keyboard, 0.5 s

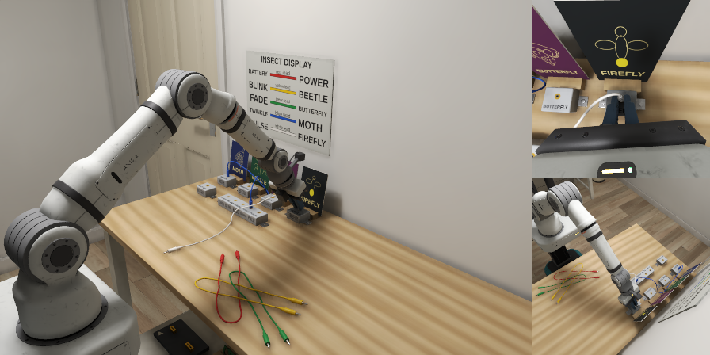R 97 594 1235, 36 84 40, 75 0 -67, 10. Base. Camera 1465, 0 37 93, 100 1 0

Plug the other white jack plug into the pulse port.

> a1 r2 s1 z13
